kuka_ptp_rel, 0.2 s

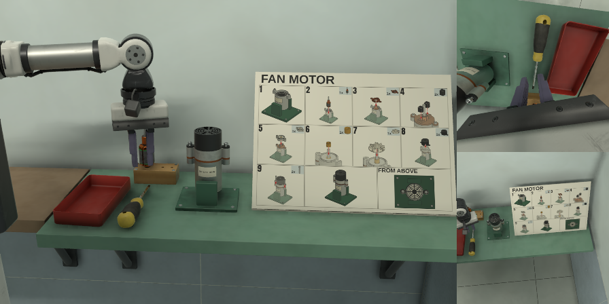R joints -31 90 88 109 89 92 84, 675 -190 101, -1 0 -100, -31 95 0, 20. Torso joints 628. Camera -285 -422 472, 94 5 -34, 6 -100 0

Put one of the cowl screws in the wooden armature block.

PTP_REL {A1 3.44, A2 3.17, A3 -3.15, A4 -3.15, A5 -3.81, A6 2.28, A7 -14.31}
SET_torso({t1 -1.3})
